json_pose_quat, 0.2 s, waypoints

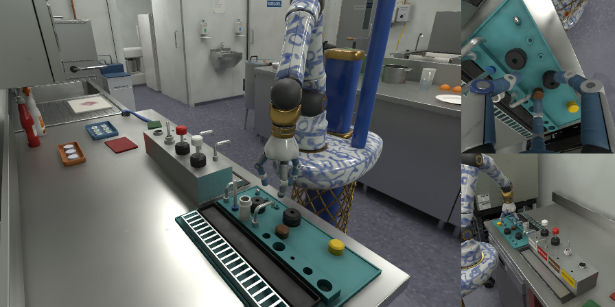R 419 129 1008, 0 -1 -100, -26 96 -1, 60, tips 0 -38 146, 33 19 146, -33 19 146. Base. Camera 993 511 1429, -64 -63 -43, -70 72 -1
{"arm": {"position": [0.419, 0.129, 1.008], "rotation": [0.001, -0.133, 0.991, -0.003], "gripper": 0.060, "thumb": [0.000, -0.038, 0.146], "index": [0.033, 0.019, 0.146], "middle": [-0.033, 0.019, 0.146]}, "base": [0.000, 0.000, 0.000]}

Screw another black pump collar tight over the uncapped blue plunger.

{"arm": {"position": [0.417, 0.169, 0.984], "rotation": [0.003, -0.159, 0.987, 0.001]}}
